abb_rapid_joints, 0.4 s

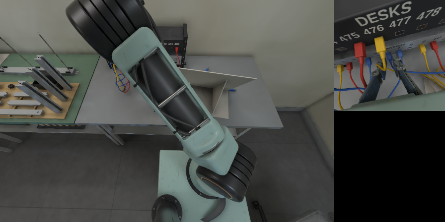R joints -56 46 -31 93 9 19 30, 620 305 846, 52 1 -85, 1 -100 0, 19. Torso joints 287. Base. Camera -14 137 1405, 49 1 -87, 3 -100 0
MoveAbsJ [-56.3,46.0,-31.2,93.4,9.4,19.1,29.5], vmax, fine, tool0;
g_MoveTo 19.0;
Set_torso [286.9];
Set_base [0.0,0.0,0.0];

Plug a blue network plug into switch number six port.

MoveAbsJ [-58.0,36.3,-32.6,97.2,7.8,27.8,27.8], vmax, fine, tool0;
